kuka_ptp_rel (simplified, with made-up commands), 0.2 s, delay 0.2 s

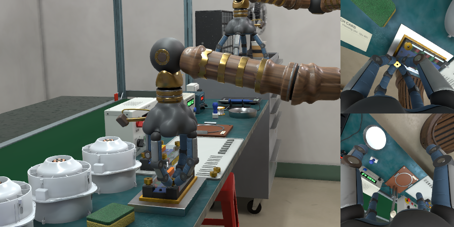R joints 64 89 -84 112 91 -96 -42, 621 -348 276, 0 0 -100, 0 100 0, 195, tips 0 -110 179, 109 0 179, 0 109 179, -109 0 179. L joints 79 60 -75 88 59 -102 166, 607 642 79, 0 0 -100, 96 -27 0, 15, tips 0 17 177, 17 0 178, 0 -18 178, -18 -1 178. Torso joints 290. Base. Camera 272 1627 426, 32 -93 -18, -95 -32 -3

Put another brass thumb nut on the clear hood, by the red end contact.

R: PTP_REL {A1 0.00, A2 -0.09, A3 -0.12, A4 0.01, A5 -0.13, A6 0.08, A7 0.00}
L: PTP_REL {A1 0.44, A2 2.16, A3 -2.78, A4 -0.24, A5 2.51, A6 2.08, A7 -20.33}
L: GRIP(0.3)
SET_torso({t1 1.4})
